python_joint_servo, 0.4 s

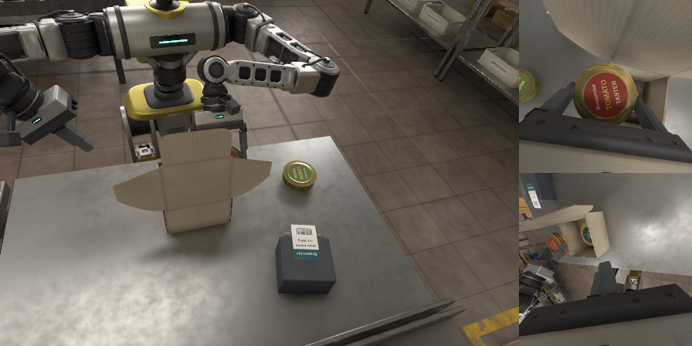R joints 105 78 -85 114 -57 84 -134, 369 -247 237, 5 52 -85, -8 -85 -52, 0. L joints 86 24 -80 122 -120 100 -93, 417 34 156, 52 -4 -86, -9 -100 0, 99. Torso joints 432. Base. Camera 940 -164 745, -57 34 -75, 39 91 12
right.servo_j([1.837, 1.357, -1.485, 1.990, -0.986, 1.469, -2.346])
right.gripper.move(0.000)
left.servo_j([1.493, 0.425, -1.389, 2.138, -2.103, 1.739, -1.619])
left.gripper.move(0.099)
torso.move(0.432)
base.move(0.000, 0.000, 0.000)

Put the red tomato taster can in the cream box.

right.servo_j([1.837, 1.357, -1.485, 1.992, -0.986, 1.468, -2.345])
left.servo_j([1.502, 0.191, -1.438, 1.959, -2.143, 1.739, -1.560])
left.gripper.move(0.085)
